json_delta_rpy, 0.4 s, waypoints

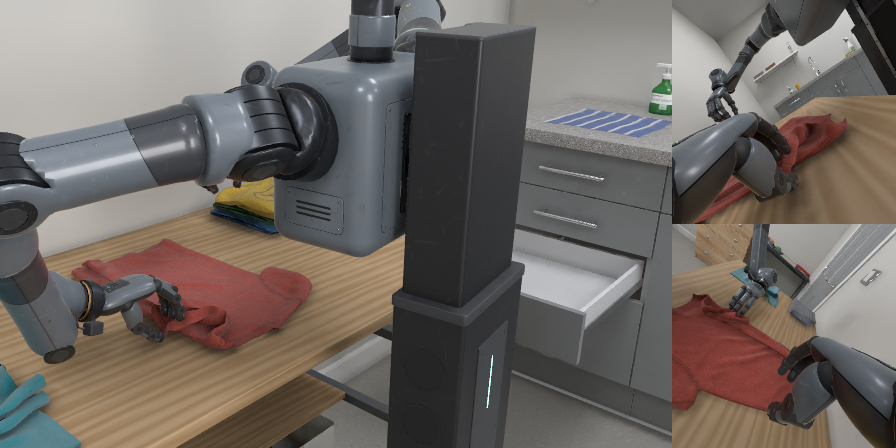R 486 -160 955, 1 1 -100, 30 96 1, 40, tips 17 18 124, 26 75 124, 6 75 124, -15 75 121. L 350 144 806, -15 -53 -84, 6 84 -54, 28, tips 18 -25 123, 26 -70 125, 6 -70 124, -15 -70 121. Base. Camera -498 900 1394, 52 -78 -34, -83 -56 2

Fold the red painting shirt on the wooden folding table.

{"right": {"position": {"x": 0.4, "y": -0.1, "z": -0.3}, "thumb": {"thumb_x": -0.2, "thumb_y": -0.4, "thumb_z": 0.2}, "index": {"index_x": 0.3, "index_y": 0.4, "index_z": 0.1}, "middle": {"middle_x": 0.0, "middle_y": 0.2, "middle_z": -0.3}, "ring": {"ring_x": -0.4, "ring_y": 0.1, "ring_z": 0.4}}, "left": {"position": {"x": -1.4, "y": -16.6, "z": -1.0}, "rotation": {"roll": -0.1, "pitch": 0.0, "yaw": 0.0}, "grip": 0.32, "thumb": {"thumb_x": -1.7, "thumb_y": 4.5, "thumb_z": 1.6}, "index": {"index_x": -0.1, "index_y": -0.1, "index_z": -0.6}, "middle": {"middle_x": 0.0, "middle_y": -0.1, "middle_z": 0.0}, "ring": {"ring_x": -0.3, "ring_y": 0.1, "ring_z": 0.0}}}
